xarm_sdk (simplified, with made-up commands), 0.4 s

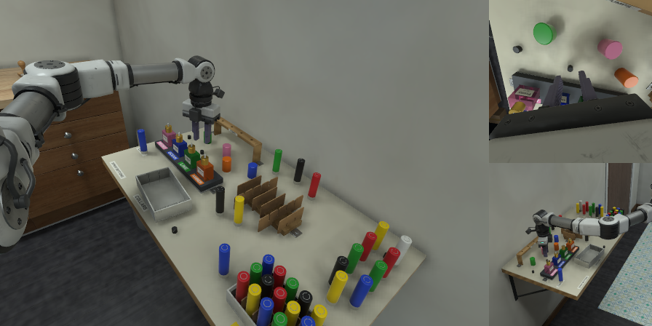R 764 330 63, 0 0 -100, 42 -91 0, 31. Base. Camera 323 -357 521, 57 60 -56, 76 -65 7
arm.set_servo_cartesian([764.3, 329.6, 62.6, -180.0, 0.3, 25.0])
arm.set_gripper_position(241)
base.move(0.0, 0.0, 0.0)

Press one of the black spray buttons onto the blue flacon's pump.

arm.set_servo_cartesian([764.2, 330.7, 38.3, -179.5, 0.1, 25.5])
